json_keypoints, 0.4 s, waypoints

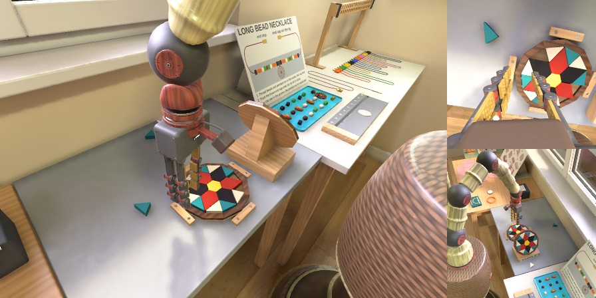R 320 455 823, 0 1 -100, 60 -80 -1, 38. Camera 7 527 1202, 69 -33 -64, -39 -92 5
{"arm": {"points": [319.4, 454.1, 943.5, 302.3, 478.5, 823.6, 337.1, 431.6, 823.3]}}

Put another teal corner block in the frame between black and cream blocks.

{"arm": {"points": [347.9, 546.9, 940.6, 333.2, 572.3, 820.6, 363.6, 522.4, 820.6]}}
